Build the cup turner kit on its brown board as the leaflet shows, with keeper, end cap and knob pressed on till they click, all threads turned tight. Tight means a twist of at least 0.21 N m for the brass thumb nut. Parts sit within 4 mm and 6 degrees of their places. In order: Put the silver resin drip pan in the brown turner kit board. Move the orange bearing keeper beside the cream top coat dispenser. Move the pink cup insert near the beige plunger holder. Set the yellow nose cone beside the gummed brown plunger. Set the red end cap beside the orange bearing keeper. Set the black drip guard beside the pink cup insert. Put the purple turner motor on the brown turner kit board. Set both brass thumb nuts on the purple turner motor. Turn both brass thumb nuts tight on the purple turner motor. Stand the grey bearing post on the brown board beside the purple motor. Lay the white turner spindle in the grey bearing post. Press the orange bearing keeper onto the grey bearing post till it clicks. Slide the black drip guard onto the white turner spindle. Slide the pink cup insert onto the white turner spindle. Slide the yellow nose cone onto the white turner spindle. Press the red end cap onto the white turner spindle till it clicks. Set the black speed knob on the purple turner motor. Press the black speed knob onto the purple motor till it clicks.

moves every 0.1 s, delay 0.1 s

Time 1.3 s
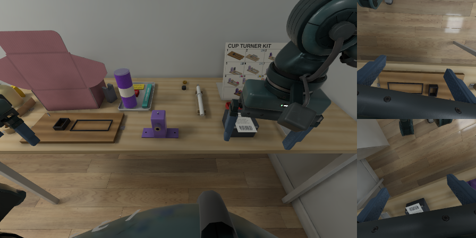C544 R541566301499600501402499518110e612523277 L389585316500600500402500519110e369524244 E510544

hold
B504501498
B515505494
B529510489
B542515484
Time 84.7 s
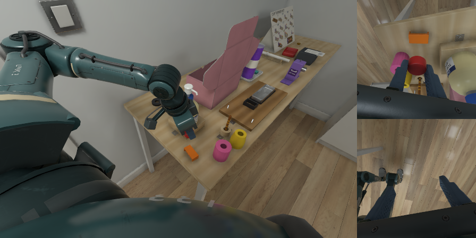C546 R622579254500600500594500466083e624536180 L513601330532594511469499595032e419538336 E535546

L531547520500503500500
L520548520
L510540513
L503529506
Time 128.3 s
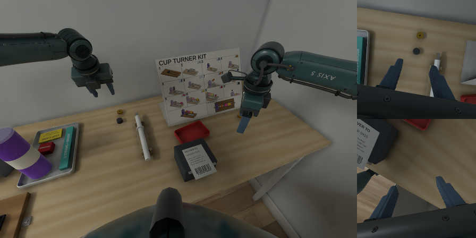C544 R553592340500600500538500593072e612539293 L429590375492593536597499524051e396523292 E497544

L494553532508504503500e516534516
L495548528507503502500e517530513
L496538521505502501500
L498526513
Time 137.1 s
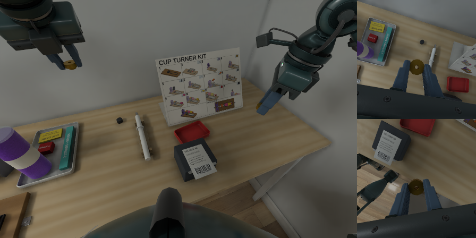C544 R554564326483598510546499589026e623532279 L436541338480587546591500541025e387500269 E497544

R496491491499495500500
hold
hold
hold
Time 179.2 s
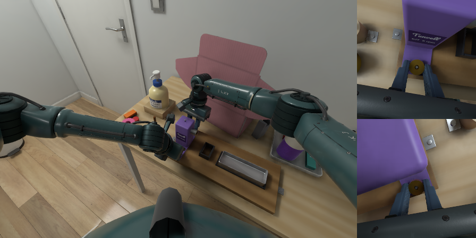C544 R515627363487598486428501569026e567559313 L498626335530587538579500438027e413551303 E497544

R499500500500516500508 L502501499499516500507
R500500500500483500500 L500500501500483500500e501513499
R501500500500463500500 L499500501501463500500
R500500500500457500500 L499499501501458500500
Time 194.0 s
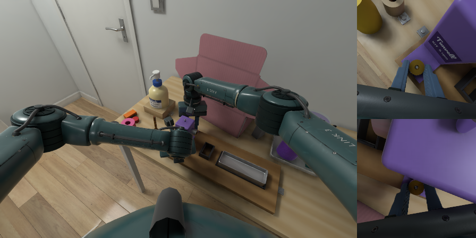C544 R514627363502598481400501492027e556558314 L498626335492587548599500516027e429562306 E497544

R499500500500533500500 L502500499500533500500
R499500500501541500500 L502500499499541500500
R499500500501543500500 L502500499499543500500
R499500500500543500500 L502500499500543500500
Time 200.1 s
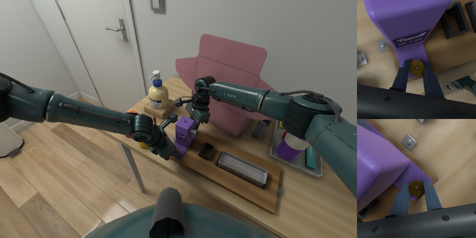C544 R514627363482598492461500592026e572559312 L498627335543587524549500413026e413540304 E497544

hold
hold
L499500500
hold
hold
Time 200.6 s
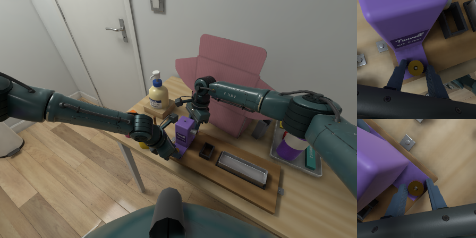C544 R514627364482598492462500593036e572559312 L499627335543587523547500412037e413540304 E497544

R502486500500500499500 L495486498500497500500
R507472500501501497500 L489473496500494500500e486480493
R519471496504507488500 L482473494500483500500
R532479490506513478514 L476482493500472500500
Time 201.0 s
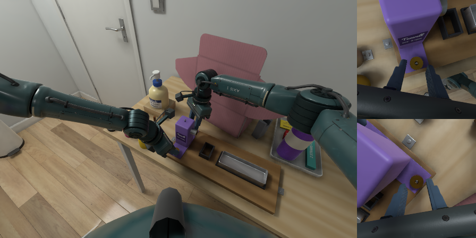C544 R516619363486599494464500593036e574556312 L495619334541587526553500415037e410535303 E497544

R537478484506519475500 L473484493500467500500
R535473478505523478500 L471486493500466500500
R525467469503528487500 L472487492500466500500
R515462462501532496500 L472487491500465500500
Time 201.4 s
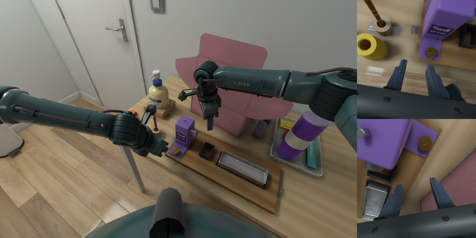C544 R531609355518598501494500600050e581545312 L483612330524587543587500450037e402535299 E497544

R507459459501533503500 L471486491499465500500
R502459459502533506500e529481486 L470486491499466500500
R499459460503533508500 L471487490500466500500
R498459460503533508500 L471487489500466501500
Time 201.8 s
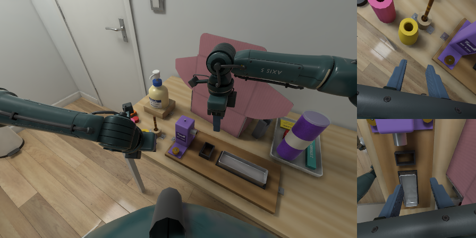C544 R534588336510599498547497588050e596535305 L469605326498587549600499506037e399535296 E497544

R499462462503531507500 L471486489500466501500e500494500
R500466467503528506500 L471487488500466500500e500494499
R500473474503522505500 L471487488500465500500e497494498
R499482482502515504500 L471487487499466500500
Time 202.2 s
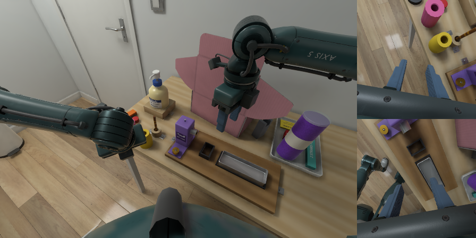C544 R534575323501600501576498564050e603531300 L458600321477587543587499549037e398533296 E497544

R499491491500508502500 L472486487499466500500
L472487488500466501500e494488495
L472489490500466501500e495482494
L472490491500466500500e495479491
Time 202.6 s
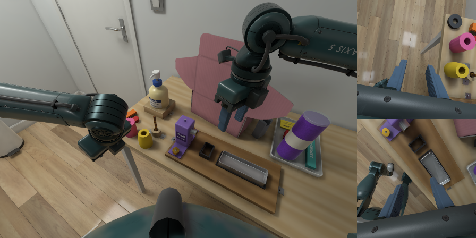C544 R533572319499600502583500556050e606529298 L445595316459587526552500585037e396531294 E497544

L471492493500465500500e491486489
L471494496500466500500e490489488
L471497499499466500500e490491488
L474499501500469500500e491497490
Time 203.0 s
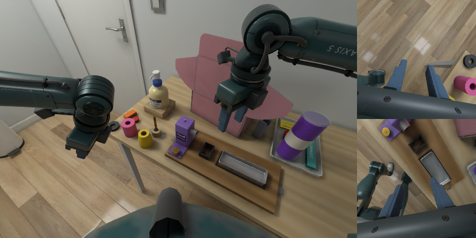C544 R533572319499600502583500556050e606529298 L433592313452588502504500600037e392524289 E497544

L484500502500481500500e494500494
L494500501e498500498
L499499500500499501500
hold
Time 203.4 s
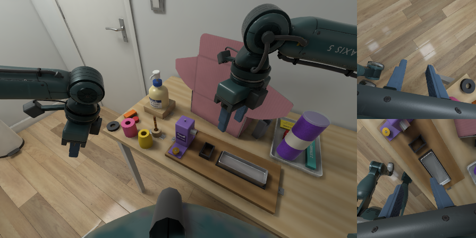C544 R533572320499600502583500556050e606529298 L427591313453588490480500598037e389523286 E497544

hold
L488501502500486500500
L476501504500472500500
L471501504500466500500
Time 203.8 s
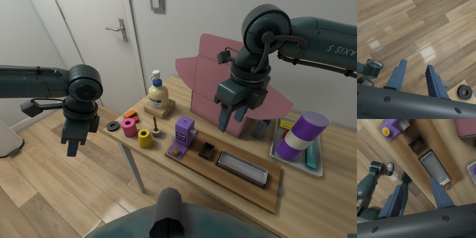C544 R533572320499600502583500556050e605529298 L424591314454587483466500594037e388523286 E497544

L473500504500466500500
L474499504500466500500
L474500505500467500500e491504490
L473500505500467500500e492502490
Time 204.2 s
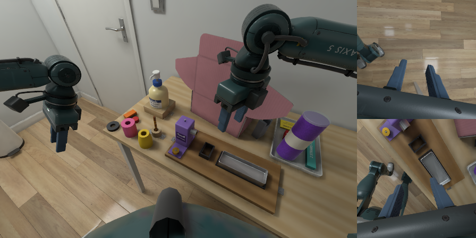C544 R533572320499600502583500556050e606529298 L412591316469587463424501565037e383527281 E497544

L474500506501467501500e493502491
L474500506501466501500
L475500507500466500500
L475500507500467500500
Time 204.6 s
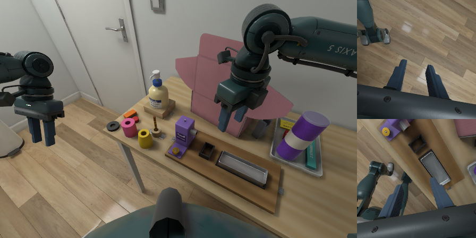C544 R533572320499600502583500556050e606529298 L401591318491587452402500519037e380528276 E497544

L475500508500467500500
L475500508500466500500
L474501509500466501500e497503495
L474501510500467501500e498502495
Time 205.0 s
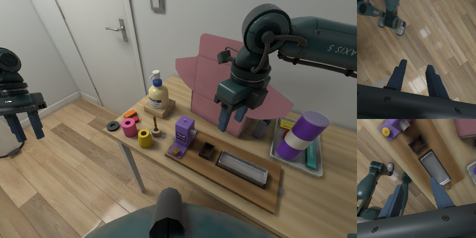C544 R533572320499600502583500556050e606529298 L390591322516587453405500469037e378531274 E497544

L475500510501467501500e497503497
L474500510501467500500
L474500510500467500500
L475500510500469500500
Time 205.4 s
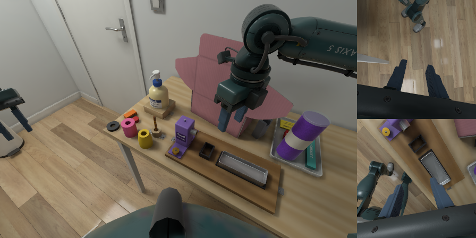C544 R533572320499600502583500556050e606529298 L379591326536587467432500427037e377533273 E497544

L477500510500472501500
L483501508500478501500
L488500506501485500500
L494500503501493500500
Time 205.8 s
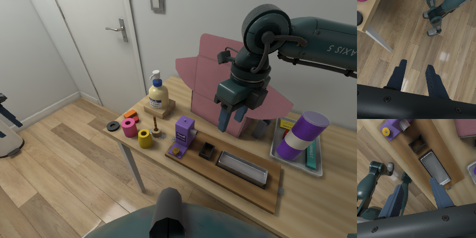C544 R533572320499600502583500556050e606529298 L370591330546587482464500407037e376535272 E497544

L498500500500498500500
hold
L500500500
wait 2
B501496494
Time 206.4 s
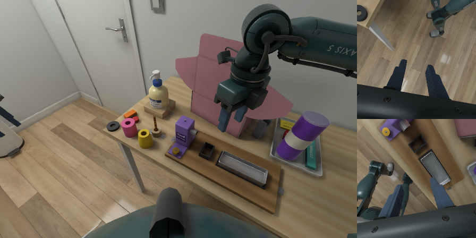C544 R533572320499600502583500556050e606529298 L369591331546587485468500405037e376535272 E497544

B502489485
B504482475
B505476466
B506471459
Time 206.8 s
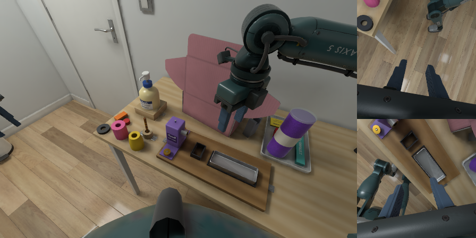C544 R533572320499600502583500556050e603529299 L369591331547587485468500405037e374535270 E497544

B506468455
B506467454
B506468454
B506470457
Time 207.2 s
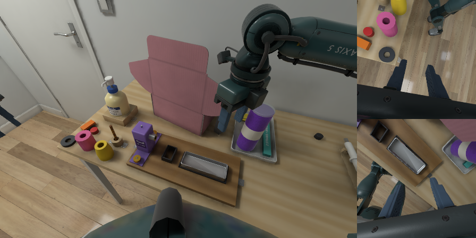C544 R533572320499600502583500556050e602529299 L369591331546587484468500405037e374535269 E497544

B505474464
B504480471
B503487480
B501494491
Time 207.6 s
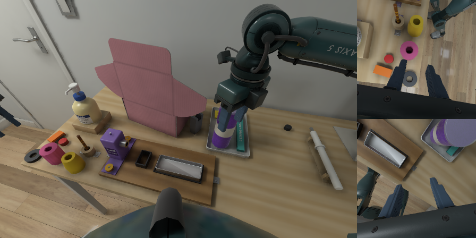C544 R533572320499600502583500556050e604529298 L369591330546587484468500405037e375535271 E497544

hold
hold
hold
hold
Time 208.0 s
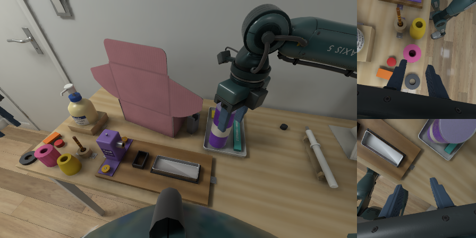C544 R533572320499600502583500556050e606529298 L369591331546587484468500405037e376535272 E497544

R499487509499507500500
R497475520498515499500
R495474537498522499500
R494479553497527499500
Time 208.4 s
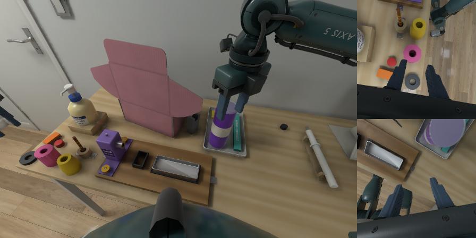C544 R533566325500600500590500544050e603526299 L369591331546587484468500405037e376535272 E497544

R493488562497529499500
R492496563497528499500
R488500559497526499500
R483501554498524499500
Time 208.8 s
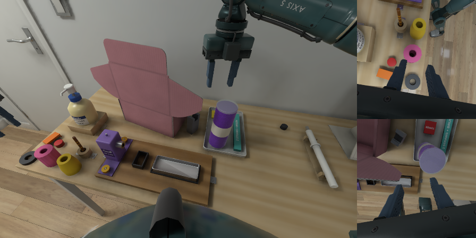C544 R529561351499600494600501503050e589523307 L369591331546587484468500405037e376535272 E497544

R480515544498526499500
R478537531498529500500
R483555520498530501500
R490563513498529501500
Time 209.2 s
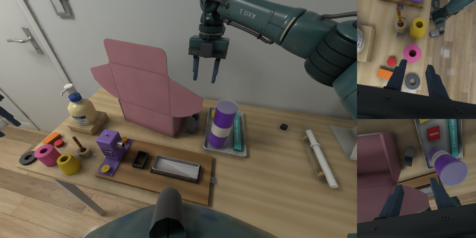C544 R521571368496599490593500464050e569526313 L369591331546587484468500405037e376535272 E497544

R495564508498525501500
R497561505499520501500
R497549502499514501500
R498535500
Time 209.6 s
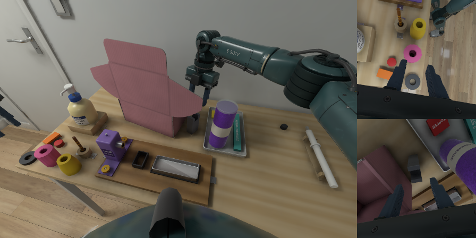C544 R518597371491599489575500434050e566540315 L369591331546587484468500405037e376535272 E497544

R498520499
R499508499501500500500
R500501500
hold
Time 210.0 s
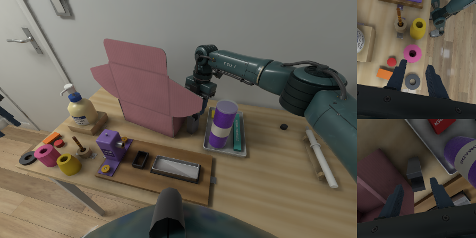C544 R518604371490599489573500432050e566545315 L369591331546587484468500405037e376535272 E497544

hold
hold
R498511498500499500500
R496522496500498500500
R495528496
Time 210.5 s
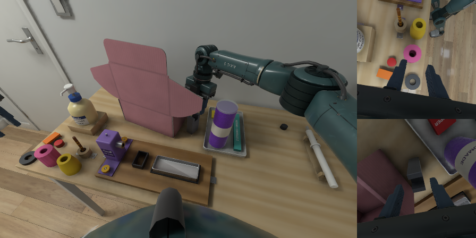C544 R517608370490599489574500432050e566547315 L369591331546587484468500405037e376535272 E497544

R496527497
R498522497
R499514498
R500506499
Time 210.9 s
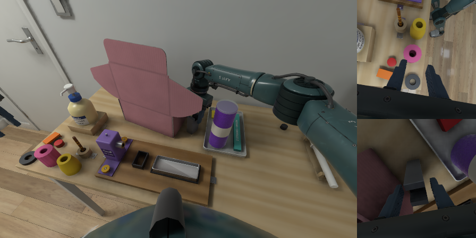C544 R516617369490599489574500433050e564551314 L369591331546587484468500405037e376535272 E497544

R500502500
hold
hold
R500500500500499500460
R500500500500499500460
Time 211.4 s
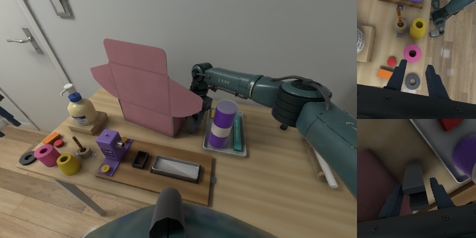C544 R516619369490599489574500433050e564552314 L369591331546587484468500405037e376535272 E497544

R500500500500500500460
R500500500500500500465
hold
hold
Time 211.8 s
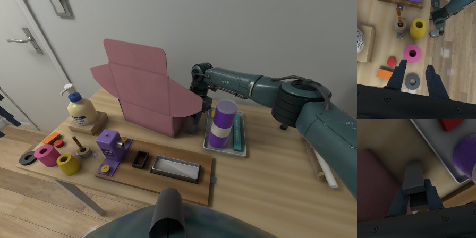C544 R516619369490599489575500433029e564552314 L369591331546587484468500405037e376535272 E497544

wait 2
R500485500
R499468501
R498450503
R498441504
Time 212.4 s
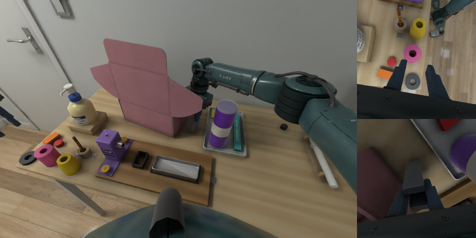C544 R516612369490599489575500433029e565549315 L369591330546587484468500405037e376535272 E497544

R504436503
R510436499
R517438495499499501500
R522439493499498500500
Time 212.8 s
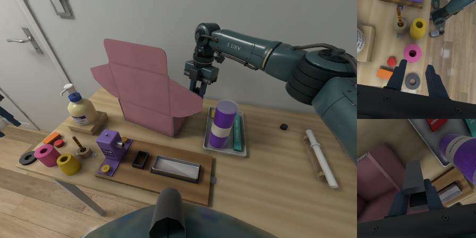C544 R517586370490599489575500434029e567536315 L369591330546587484468500405037e376535272 E497544

R525440491500497500500
R526443487500497500500e520470490
R530452478500495500500e530476487
R532465467499492500500e540478481
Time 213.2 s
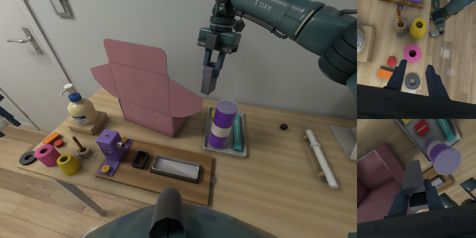C544 R528560366490599489577500436029e575523311 L369591331546587484468500405037e376535272 E497544

R522489455499490500500e545489479
R508510445499490500500e543501480
R487519444499493500500
R470518447499496500500
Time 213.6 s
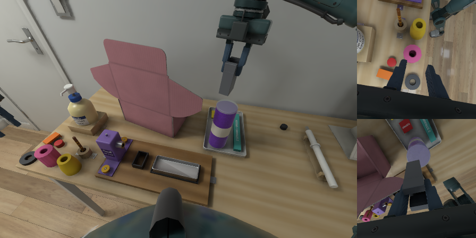C544 R537553347492599488585500447029e593518303 L369591331546587484468500405037e376536272 E497544

R458516451499498500500
R453516456
R449520463499498501500
R446524470499496501500
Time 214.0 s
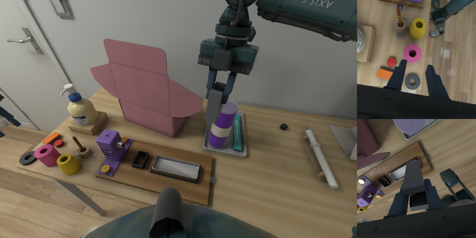C544 R522560326493599488587500450029e593519303 L369591331546587484468500405037e376535272 E497544

R445529483500495500500
R444533495500494500500
R446536505500492501500
R448538511500491501500
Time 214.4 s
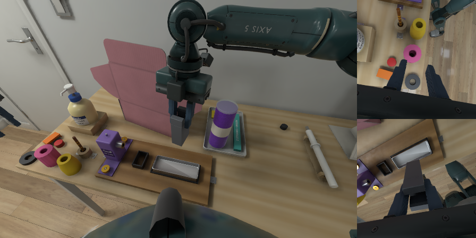C544 R498572318494599486590499457029e575522311 L369591331546587484468500405037e376535272 E497544

R448539514500491501500
R449539514501492501500
R454538513501493501500
R462538511501493501500
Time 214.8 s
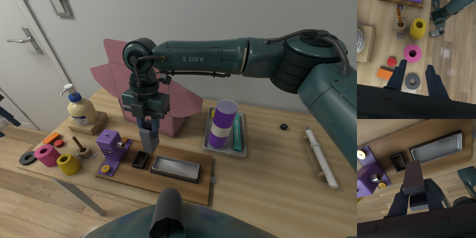C544 R476588323496599485595499469029e552531315 L369591331546587484468500405037e376535272 E497544

R476533507
R489526504
R497515502500499500500
R499505500500499500500
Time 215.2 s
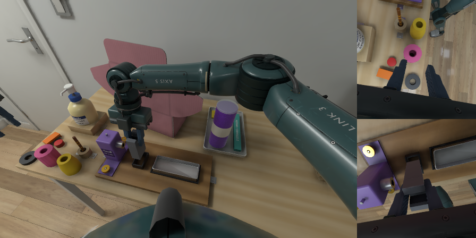C544 R465602326496599485597500475029e539540313 L369591331546587484468500405037e376535272 E497544

R500500500
hold
R501501500
R501506499
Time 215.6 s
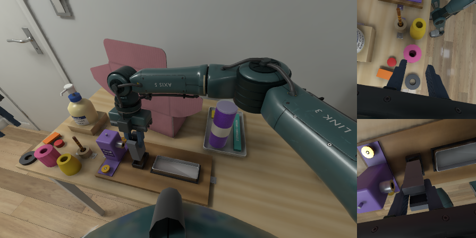C544 R465604326496599485597500476029e539540313 L369591331546587484468500405037e376535272 E497544

R500512499499499501500
R500512499
R500509500
R500507500
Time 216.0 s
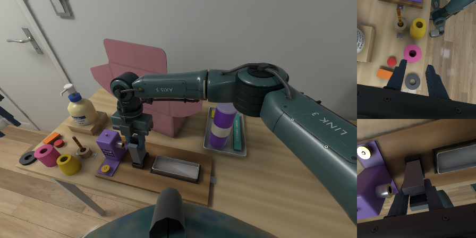C544 R465608326495599484597501477029e539543313 L369591330546587484468500405037e376535272 E497544

R500507500
hold
R500502500
hold
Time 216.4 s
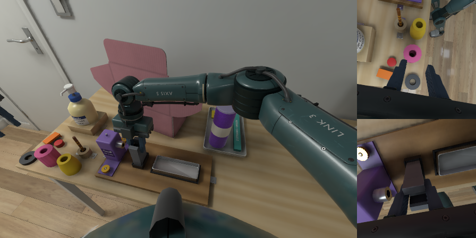C544 R465610326495599484597501477029e539544313 L369591331546587484468500405037e376535272 E497544

hold
R500505500
R500510500
R500511500
R500508500
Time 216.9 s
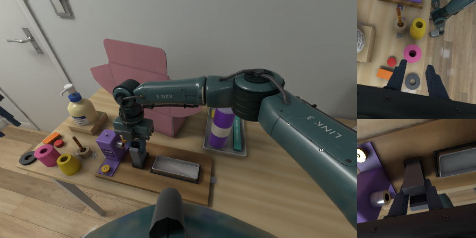C544 R465613326495599484597501477029e538546313 L369591331546587484468500405037e376535272 E497544

R500504500
hold
hold
R500503501500500500517
hold
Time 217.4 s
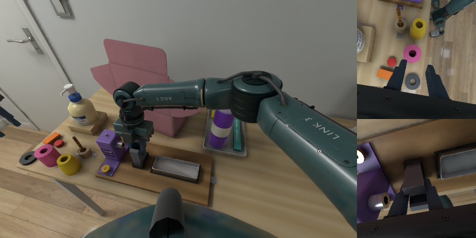C544 R465614326496599485597501476029e538546313 L369591331546587484468500405037e376535272 E497544

hold
hold
hold
hold
